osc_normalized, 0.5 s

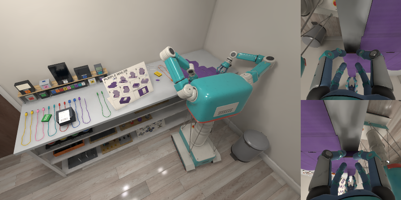R 389 -320 62, -8 46 -88, -81 49 33, 35, tips 0 -25 123, 16 0 118, 0 24 123, -24 0 123. L 328 4 59, 7 -47 -88, 59 73 -34, 38, tips 0 27 123, 24 0 122, 0 -25 123, -25 0 123. Base. Camera -615 736 973, 66 -19 -73, -28 -96 0

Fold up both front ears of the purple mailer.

[-0.054, 0.301, 0.113, 0.011, 0.006, -0.003, 0.43, 0.000, 0.000, 0.006, 0.065, 0.000, 0.041, 0.000, 0.000, 0.000, 0.000, 0.000, 0.000, 0.056, -0.302, 0.110, -0.015, 0.005, 0.001, 0.44, 0.000, 0.000, 0.000, 0.071, 0.000, 0.024, 0.000, 0.004, -0.001, 0.004, 0.000, -0.001, 0.000, 0.000, 0.000]
